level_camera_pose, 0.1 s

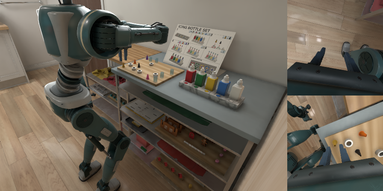R -134 373 1069, 0 100 0, 79 0 61, 28. L -450 847 1082, -1 100 -1, 71 -1 -71, 61. Base. Camera 1309, 1 53 85, 100 -1 0
R467593517500600500579500561028 L388712520499600499571499429061 B500500500

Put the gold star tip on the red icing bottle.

R466595517499600500579500561028
